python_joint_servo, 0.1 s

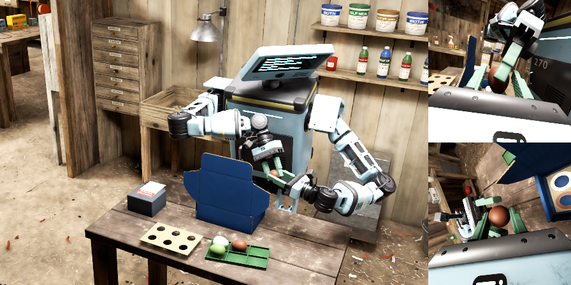R joints 104 6 -83 117 -123 77 128, 372 140 234, 41 50 -77, -13 -80 -59, 41. L joints 40 51 -32 110 -28 63 -84, 373 141 240, -17 -97 17, -98 18 0, 55. Torso joints 480. Base. Camera 1866 527 1032, -84 -36 -40, -41 91 4
right.servo_j([1.824, 0.108, -1.443, 2.042, -2.148, 1.348, 2.235])
right.gripper.move(0.041)
left.servo_j([0.699, 0.892, -0.554, 1.921, -0.480, 1.105, -1.464])
left.gripper.move(0.055)
torso.move(0.480)
base.move(0.000, 0.000, 0.000)

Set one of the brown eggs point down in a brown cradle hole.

right.servo_j([1.829, 0.114, -1.435, 2.058, -2.140, 1.358, 2.240])
right.gripper.move(0.038)
left.servo_j([0.689, 0.905, -0.538, 1.900, -0.466, 1.136, -1.475])
